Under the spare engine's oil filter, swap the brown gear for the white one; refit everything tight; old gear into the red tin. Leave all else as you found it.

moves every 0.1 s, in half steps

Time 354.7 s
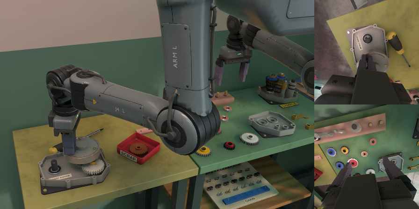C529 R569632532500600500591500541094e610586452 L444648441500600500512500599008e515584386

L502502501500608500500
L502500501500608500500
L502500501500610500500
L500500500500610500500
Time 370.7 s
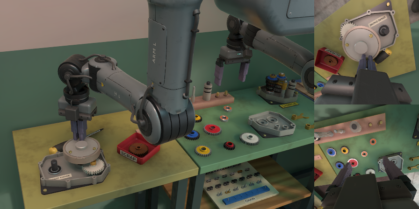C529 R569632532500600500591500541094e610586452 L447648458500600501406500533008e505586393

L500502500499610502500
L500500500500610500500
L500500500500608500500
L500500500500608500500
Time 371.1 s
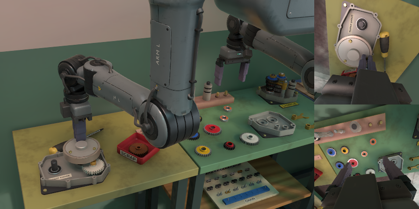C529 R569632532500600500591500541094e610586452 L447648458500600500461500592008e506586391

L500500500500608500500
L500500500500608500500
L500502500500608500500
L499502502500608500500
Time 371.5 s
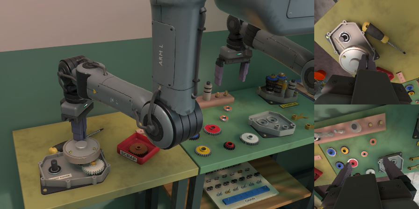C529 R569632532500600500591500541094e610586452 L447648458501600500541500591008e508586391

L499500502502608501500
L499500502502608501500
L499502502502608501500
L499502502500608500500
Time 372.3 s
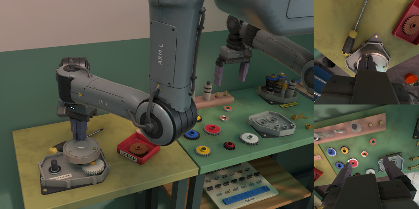C529 R569632532500600500591500541094e610586452 L447648458500600500587500451008e506586394

L500500503500608500500
L500502503500608500500
L502502501500608500500
L502500501502608501500
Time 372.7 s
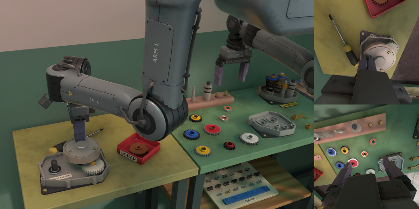C529 R569632532500600500591500541094e610586452 L447648458500600500524500403008e502586397

L502500501502608501500e489500502
L502502501500608500500e501500498
L502502501500608500500e501500498
L502502501500610500500e500500497
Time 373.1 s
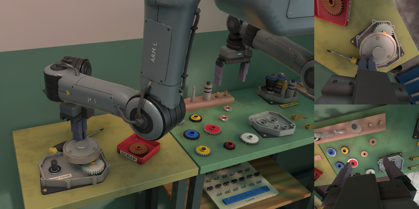C529 R569632532500600500591500541094e610586452 L447648458500600500444500417008e500586398

L502502501500610500500e501500498
L500500500500608500500e498500499
L500500500500608500500
L500500500500602500510e489498505
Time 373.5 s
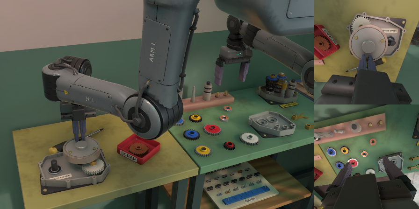C529 R569632532500600500591500541094e610586452 L447648458500600500401500484008e499586398

L500500500500562500507
L500500500500520500500
L500500500
L500500500500500500500
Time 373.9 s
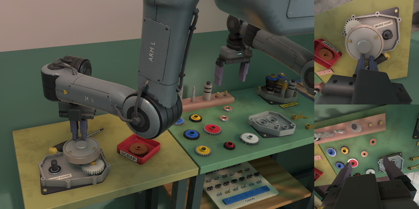C529 R569632532500600500591500541094e610586452 L447648458500600500400500503015e499586399

hold
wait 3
L498488499500460500500
L498478499500422500500
L502484501500404500500
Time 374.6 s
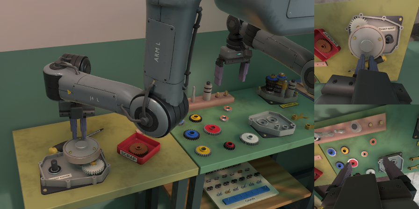C529 R569632532500600500591500541094e610586452 L447646458500600500403500474015e503586401

L501494498500396500500
L500498497500394500500
L500500500500394500500
L500500503500394500500
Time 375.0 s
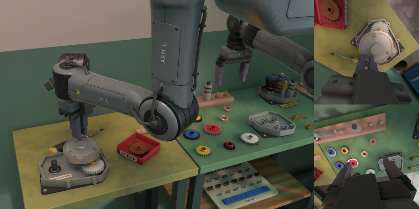C529 R569632532500600500591500541094e610586452 L447645458500600500452500412015e507586397

L500500500499394502500
L500500500499394502500
L500500500500396500500
L500500500500394500500
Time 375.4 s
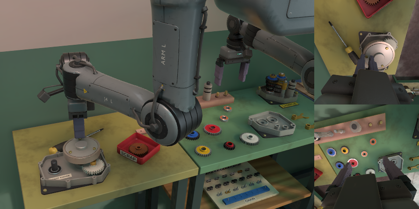C529 R569632532500600500591500541094e610586452 L447645458500600500520500402015e508586393

L500500500500394500500
L498500499500396500500
L500500500500394500500
L500500500500394500500
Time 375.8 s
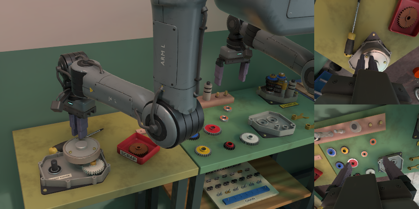C529 R569632532500600500591500541094e610586452 L447645458500600500590500456015e508586391

L500500500500394500500
L500500500500394500500
L500500500500394500500
L500500500500394500500
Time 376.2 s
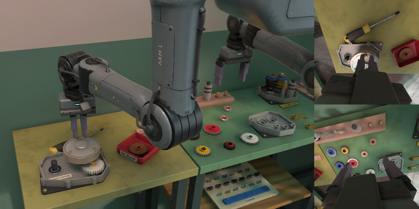C529 R569632532500600500591500541094e610586452 L447645458500600501594500535015e507586390

L500500500500396500500
L499500502498396499500
L499500502498394499500
L499500502500394500500
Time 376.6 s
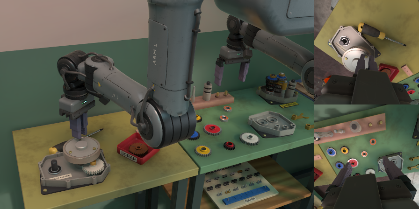C529 R569632532500600500591500541094e610586452 L447645458500600500549500587015e504586390

L501500498500394500500
L501500498500394500500e475500512
L500500500500394500500
L499500502500396500500
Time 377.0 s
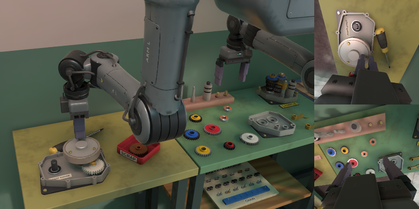C529 R569632532500600500591500541094e610586452 L447645458500600501461499592015e500586393

L500500500498396499500
L500500500498394499500e483500507
L498500499500394500500e497500500
L501500498500394500500e503500500
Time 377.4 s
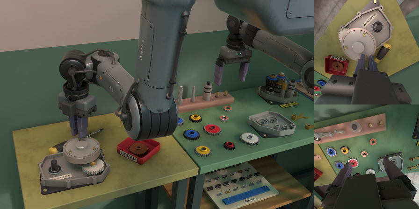C529 R569632532500600500591500541094e610586452 L447645458500600500407500536015e497586395

L500500500500394500500e501500498
L500500500500392500500e500500500
L500502500500396500500e503500502
L500510500500416500500
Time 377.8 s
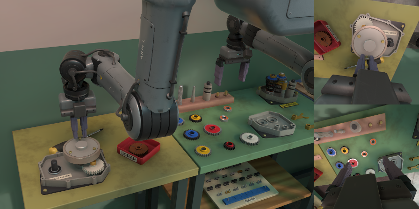C529 R569632532500600500591500541094e610585452 L447645458500600500406500466015e497586395

L500520500500440500486
L502516501500468500500e519502518
L502506501500490500500e507502500
Le501500496
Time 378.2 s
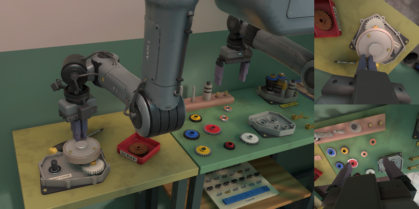C529 R569632532500600500591500541094e610586452 L447648458500600500425500434010e501586398

hold
hold
L500500500500508500500
L500500500500546500500
